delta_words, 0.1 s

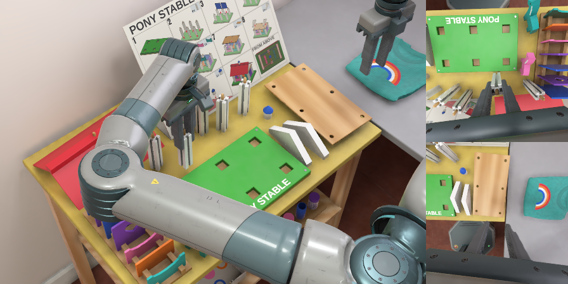R 381 964 1021, 0 100 -1, 83 0 56, 41. L -71 1051 861, 0 100 0, -67 0 -74, 24. Base. Camera 1908, 0 78 63, 100 0 0

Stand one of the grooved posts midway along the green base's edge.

R left 77 down 12 away 11 cw 13 L right 61 up 17 near 27 cw 3 close 23 B500500500
